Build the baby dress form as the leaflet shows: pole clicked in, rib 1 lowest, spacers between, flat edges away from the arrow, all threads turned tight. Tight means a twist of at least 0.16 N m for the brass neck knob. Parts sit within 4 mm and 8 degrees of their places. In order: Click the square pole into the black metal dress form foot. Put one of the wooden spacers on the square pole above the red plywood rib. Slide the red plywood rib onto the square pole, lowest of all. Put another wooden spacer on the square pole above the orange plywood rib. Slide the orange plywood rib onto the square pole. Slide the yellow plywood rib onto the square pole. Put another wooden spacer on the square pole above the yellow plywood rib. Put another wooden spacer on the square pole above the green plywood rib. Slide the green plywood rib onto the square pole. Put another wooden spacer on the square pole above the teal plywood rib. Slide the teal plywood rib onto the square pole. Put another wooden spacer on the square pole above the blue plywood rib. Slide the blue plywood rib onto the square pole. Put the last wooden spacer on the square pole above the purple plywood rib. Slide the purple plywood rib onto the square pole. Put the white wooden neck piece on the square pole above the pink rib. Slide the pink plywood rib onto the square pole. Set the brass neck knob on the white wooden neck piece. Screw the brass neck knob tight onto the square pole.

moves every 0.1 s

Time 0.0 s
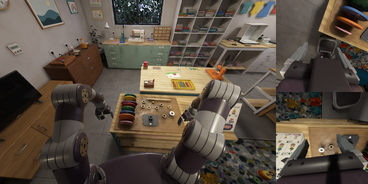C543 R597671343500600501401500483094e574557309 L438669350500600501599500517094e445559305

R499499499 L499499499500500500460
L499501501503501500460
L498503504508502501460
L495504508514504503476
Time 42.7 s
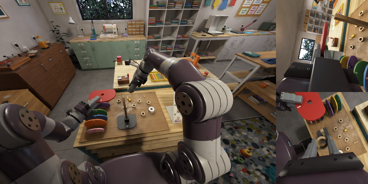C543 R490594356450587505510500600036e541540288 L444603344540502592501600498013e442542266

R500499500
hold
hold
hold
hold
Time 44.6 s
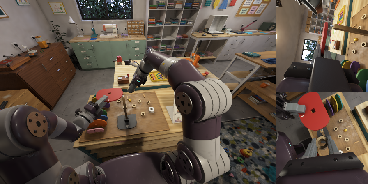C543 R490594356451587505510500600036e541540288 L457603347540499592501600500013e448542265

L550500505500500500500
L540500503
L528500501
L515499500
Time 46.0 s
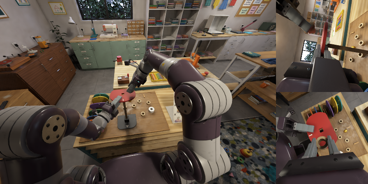C543 R489594356448585505510500600036e541540288 L475607349540500592501600500013e453544269

R483507501501500513500 L499516498
R478508501502500516500 L500515499
R476509501503500517500 L500517499
R478511501503500517500 L500518499
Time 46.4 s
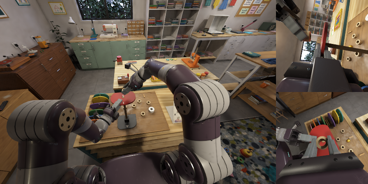C543 R480598356431572507509500600036e541542289 L475614349539500592501600500013e453548277

R485515501502501513500 L500516499
R492518501501501508500 L500511499
R497516500 L500506499
R499512499
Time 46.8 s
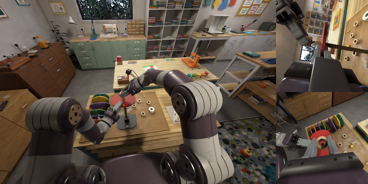C543 R476605357424564508510500600036e540544291 L475619349539500592501600500013e453552282

R500506498
R500502498
hold
hold
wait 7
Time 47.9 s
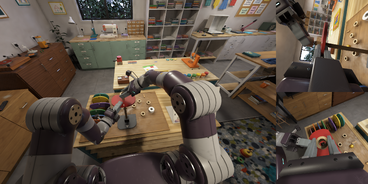C543 R476606357424564508510500600036e540544291 L475619349539500592501600500013e453552282

R500501499 L500508499
R500503499 L500520499
R500507500 L499535499
R500510500 L500546499e498545544
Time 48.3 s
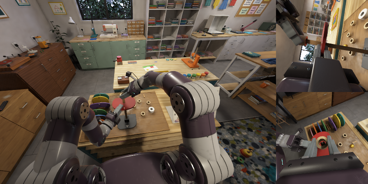C543 R476609357424564508510500600036e540545292 L475629349539499592501600500013e452559291

R500512499 L500551499
R500512499 L500552499
R501509499 L499551498
R501506499e500500502 L500552498e499555517
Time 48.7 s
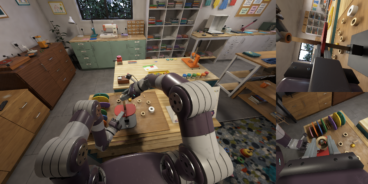C543 R476613357424564508510500600036e539546293 L475651349539499592501600501013e451581306

R500503499 L500552498
L500550498
L500544498
L500535498
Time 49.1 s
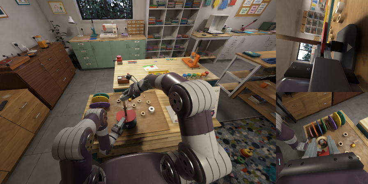C543 R476613357424564508510500599036e539545293 L475670349539499592501600501013e451603310

Re500499501 L500522499e499519492
L499511499
L499503499
hold
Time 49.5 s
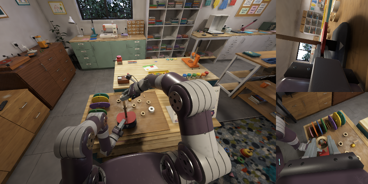C543 R476613357424564508510500600036e539545294 L475675349539499592501600500013e451609309

hold
R500499499
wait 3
R500509499 L500499499500500500510
R500521499 L499499497500500500507
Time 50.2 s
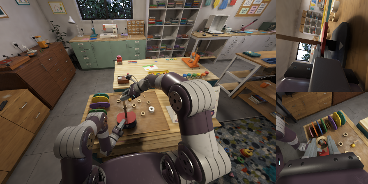C543 R476614357424564508510500600036e539545294 L475675349539500592500600500023e451609309

R500536499e498504506 L496499491e495501494
R501545499e497505509 L492499483e488501488
R500550498 L486498476498501497500
R500553498 L479496475495503494510
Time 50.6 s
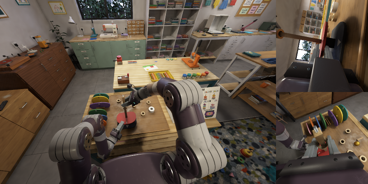C543 R476632357424564508510500600036e536551302 L471675343540501592502600499020e445609305

R500553499 L473491481491507490500
R501552499 L469486488487510486500
R501552499 L464482491483511486500
R501551499 L460480493480511488500
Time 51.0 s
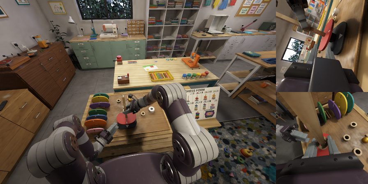C543 R476655357424564507509500600036e534563312 L459671336550508586518596480030e422598295

R501543499 L459480497478510490500
R502534499 L459480500476509492500
R502522499 L460481503475508494500
R501512499 L461481505475508496500
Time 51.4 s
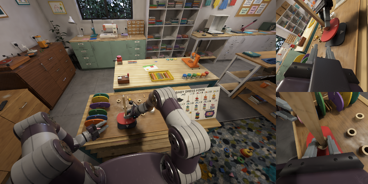C543 R476670357424564507510500600036e532573318 L442663335563527573526581448030e413579286

L463483506475508497500
R501500499500499500519 L465485505474507499500
L465487505474506500500
R502497500500500500500 L466488505474505500500
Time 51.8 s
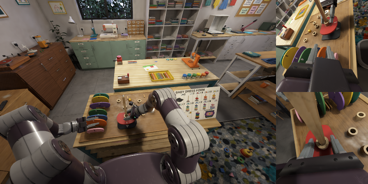C543 R476671357424564507509500600055e531575319 L426656337571547553522556420030e411569286

R508493499 L467492505474504501500
R515487498 L469496505474503502500
R524482500 L472502505474502503500
R531480507500500498511 L475507505475501504500
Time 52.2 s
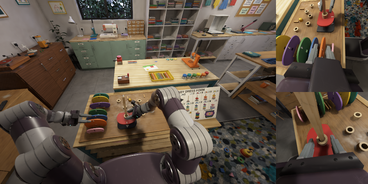C543 R482667357424564508510500600055e535571317 L413655339572563528518523404030e408570291

R531487521499501496500 L480509505479501504500
R526496535499503495500 L486508504485500504500
R512503545499505496500 L494505503492500503500
R497506548499506497500 L499501501
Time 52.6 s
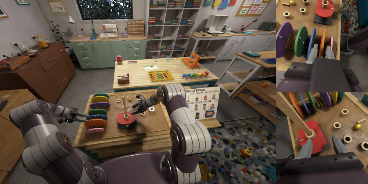C543 R491664370428569510514500599066e540570321 L407658340570570512517501401030e406575296

R481508545499508499500
R470508542500510500500 L500498499500500500500
R464508538500512500500
R461509537501514501500 L501499499
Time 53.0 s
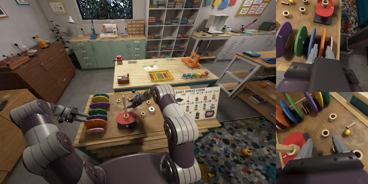C543 R480668387431570517526502597066e532579329 L407658340570571512517500401030e406575296

R461510536502515502500
R461509535502515502500
R461509534503516502500
R460509532504516503500
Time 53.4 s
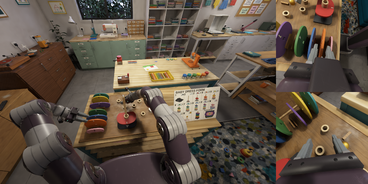C543 R463672402434568532545502589066e522590333 L407659340570571512517500401030e406575296

R467507526504514503500
R476504519503510503500
R488501510503506502500
Re497511496 Le499500501
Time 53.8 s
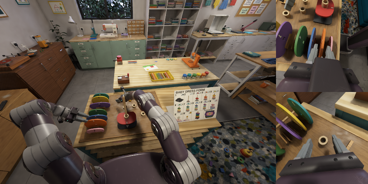C543 R453675410437565543557500582066e515598333 L407659340570571512517500401030e406575296

hold
L501499499
hold
R500499499
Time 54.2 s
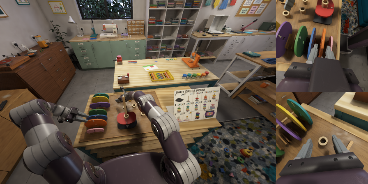C543 R452675410438564544558500582066e515600333 L407658340570571512517500401030e406575296

hold
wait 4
R502499499 L502498499
hold
hold
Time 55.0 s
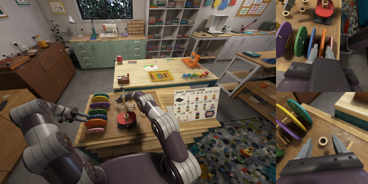C543 R453675410438564544558500582066e515600333 L407658340570571512517500401030e406574296

hold
R497506502 L502505499
R493514505 L504511499
R491522507 L506519499
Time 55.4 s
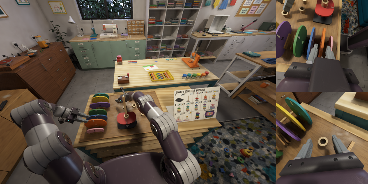C543 R451678411438564544558500582066e514603334 L408661340570571512517500401030e406576297

R492525506 L507524498
R495521503 L507523498
R497514501500501501500 L506519499
R499506500 L504513499
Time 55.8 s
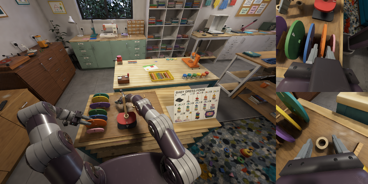C543 R448687413438565544558500581066e512613335 L410670340570571512517500401030e405581298

R501501499500500500460 L503508499
R501499499500500500460
R501499499500500500460 L502501499
R501499499501500500464
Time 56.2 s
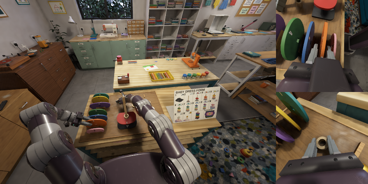C543 R448687413438565544558501581036e512614335 L411673340570571512517500401030e405582299

L501499499500500500470
hold
hold
hold
R501497499
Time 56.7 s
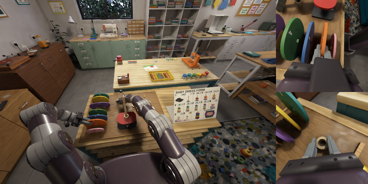C543 R448687413438564545558500581036e512614335 L411673340570571512517500401013e405582299

R501488499
R502476499 L501497500
R503462497499499500500 L501487499
R506452494498497500500 L501475499
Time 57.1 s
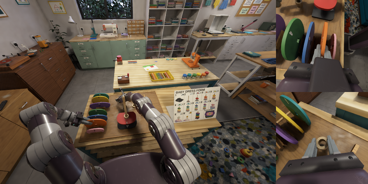C544 R448679413438564544558500581036e512606335 L411671339570571512517500401013e405581299

R511448487497493499500 L501459499
R517452480496490497500 L502449500501501500500
R521454477496489496500 L504449501506501500500
R523456475496490496500 L508457502513501500500
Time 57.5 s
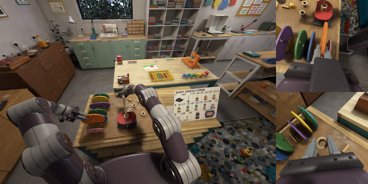C543 R454659407435568535548501587036e517585332 L411653340569571514516504401013e410569294

R524457474496490495500 L512464502520501500500
R524458473497491495500 L515469502524501501500
R524458473497492495500 L517470503526501501500
R524459473497492495500 L518471503526501501500
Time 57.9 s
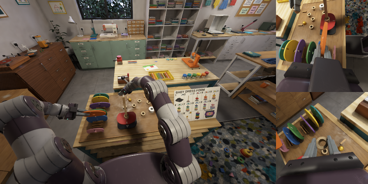C543 R464641397436573525538502592036e524568325 L417640342568564535514535408013e416558286

R524459472498492495500 L520471503527500502500
R524459472498492495500 L520470503527500502500
R525459472498493494500 L520469502527500503500
R525459471498493494500 L520469502527500503500
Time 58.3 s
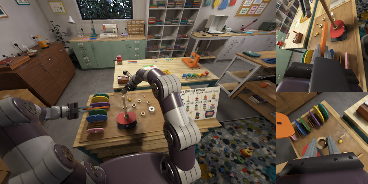C543 R474625386439577517528501596036e531555315 L424627343565550557512568428013e424551277

R524461470499493494500 L521470501526500503500
R523461469499493495500 L521470500526499503500
R522461467499494494500 L522469500527499503500
R521461465499494494500 L522469500527499504500
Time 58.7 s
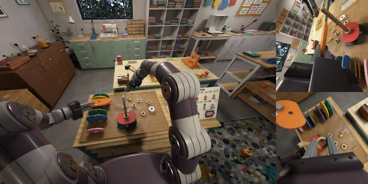C543 R483609374444582512520499598036e536545303 L433615344562528573508591458013e431548271

R519463462498493494500 L522469499527498504500
R517466461498493495500 L521470499526498504500e510496494
R513472466498494496500 L518475499521499503500e505494500
R509480474498496497500e503491489 L513482498515499503500e501494503
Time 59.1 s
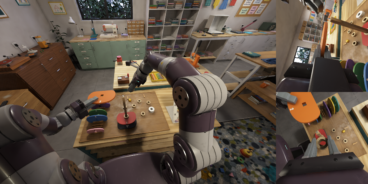C543 R490596359449586507512499599036e540539291 L441605345559505581501600492013e436547269

R505490485e503499490 L507490498509499501500
L502496499
hold
hold
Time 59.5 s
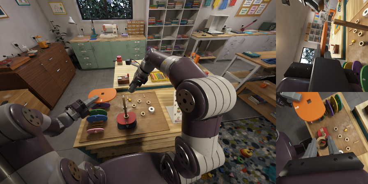C543 R491593356450586505510501599036e541538288 L443602345558500582500600500013e437546269

hold
hold
hold
L510499500
Re500501500 L522500502e507495502
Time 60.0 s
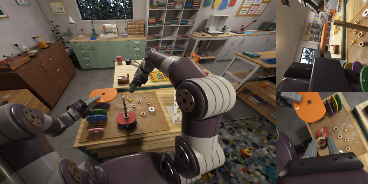C543 R491594356450587505510501599036e541538288 L445602345558500582500600500013e437546269

L536500504e512493503
Re500500500 L546500505500501500500e516492505
L550500505e519494502
L550501504e520497501
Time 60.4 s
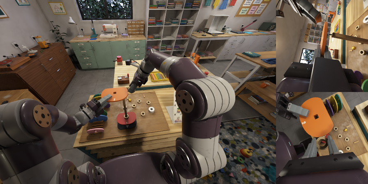C543 R491594356450587505510501599036e541539288 L464603348558500581500600500013e444543271

L540501502e516499499
L528500501500501501500e511499500
L515499500e505499500
L505499500500500500500e502499500
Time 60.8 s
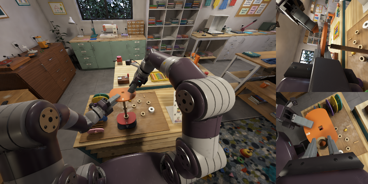C543 R491594356450586505510501599036e541539288 L474603350559500581500600500013e448543271

Le500500500
L500499499
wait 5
L500499499
hold
hold
L499503498
R500499499 L499508498500499500500
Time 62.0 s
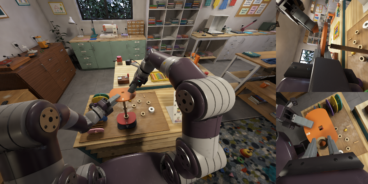C543 R491594356450586505510501599036e541539288 L473604350558500581500600500013e448543271

R495501500501499503500 L499513498500498500500
R489504500501499507500 L500515498
R481506501502500512500 L500515498
R476507501502500516500 L500516498
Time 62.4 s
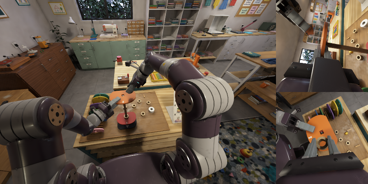C543 R487596356442582505509500600036e541539288 L473610349557500582500600500013e447546276

R474509501502500518500 L500517498
R476510501503500517500 L500518499
R483514501502501513500 L500516499500499500500
R491517500501501508500 L500512499
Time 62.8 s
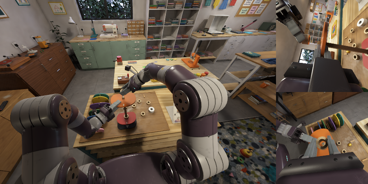C543 R477601357426567507509500600036e540541290 L473617349557500582500600500013e445551283

R497516499 L500506499
R499513499501500501500
R500507498
hold
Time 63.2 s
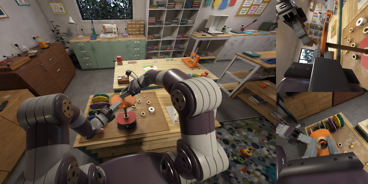C543 R476606357424564507509500600036e540542292 L473619349556500583500600500013e444553285

hold
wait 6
R499499499
hold
hold
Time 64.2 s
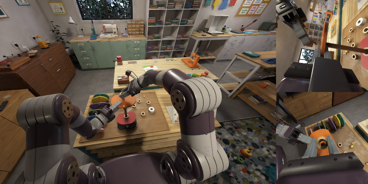C543 R476606357424564507509500600036e539542292 L473619349556500583500600500013e445553285

hold
R500501499 L500510498
R500503499 L500523498e493520524
R500507499 L500538499e490532537
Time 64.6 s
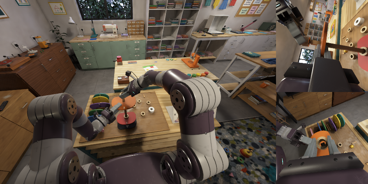C543 R476607357424564507509500600036e539543293 L473626349556500583500600500013e443556290

R500510499e498501504 L500548499e489545539
R500512499e498500506 L500553499e490553537
R500511499 L500554499
R500510498 L500555498
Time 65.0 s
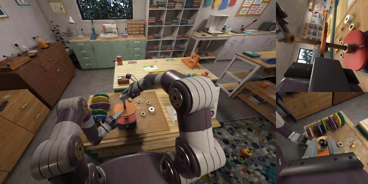C543 R476612357424564507509500600036e539543294 L473648349557500582500600500013e439577305

R500506498 L500554498
L500547498
R501500499 L500539499
L500525499
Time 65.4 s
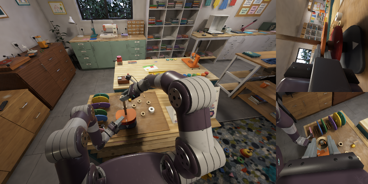C543 R476614357424564507509500600036e539543295 L473667349557500582500600500013e437598311

L500513499
L500504499
hold
hold
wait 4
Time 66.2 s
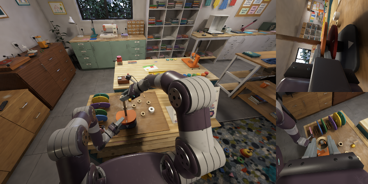C543 R476614357424564507509500600036e539543295 L473669349556500583500600500013e437601312

R500510499 L500499499501500500510
R500523499 L500499498501500500507
R500538499 L498500491500500500500
R501549499 L495499482
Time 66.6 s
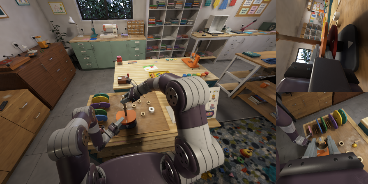C543 R475622357424564507509500600036e537546299 L473669348556500583500600500020e436602312

R501554498 L489498472498500499500
R501554498 L482495468496500497510
R501555498 L471490476491501493500
R501553498 L461486489486501490500
